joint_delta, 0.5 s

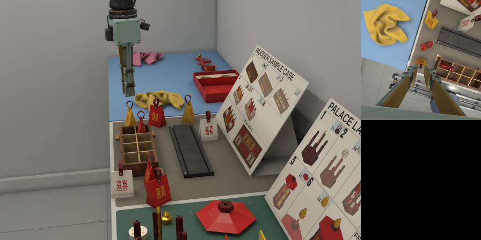R joints -46 57 79 -1 45 36, 670 670 144, 0 -1 -100, 19 -98 1, 24. Torso joints 225. Camera 644 -803 651, 12 91 -40, 99 -15 -3

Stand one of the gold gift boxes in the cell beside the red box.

R502502507506486494500
